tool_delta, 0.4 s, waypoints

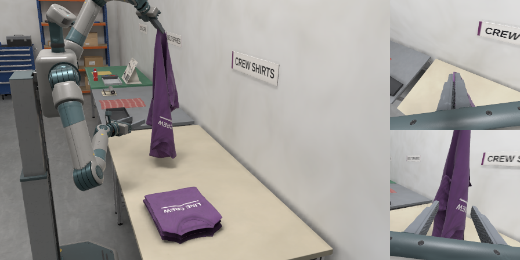R -306 600 1873, 53 0 85, 85 0 -53, 78. L -183 147 2094, 45 68 57, 79 -1 -61, 3. Base. Camera 1750, 0 33 94, 100 -1 0

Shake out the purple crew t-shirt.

R500500500500500500500 L500500500500500500501 B500500500
